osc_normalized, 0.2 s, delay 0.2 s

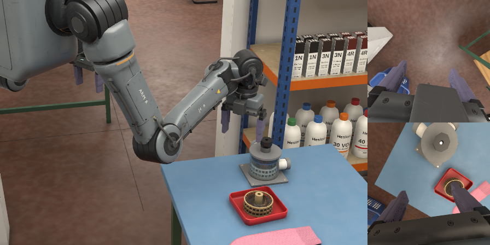R 460 -373 185, 0 0 -100, 17 -99 0, 94. L 514 312 109, 0 0 -100, 0 -100 0, 94. Base. Camera -740 -1063 975, 70 52 -49, 61 -79 2

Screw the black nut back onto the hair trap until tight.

[0.000, 0.000, 0.000, 0.000, 0.000, 0.000, -1.00, 0.000, 0.000, 0.000, 0.000, 0.000, 0.000, -1.00, 0.000, 0.000, 0.000]
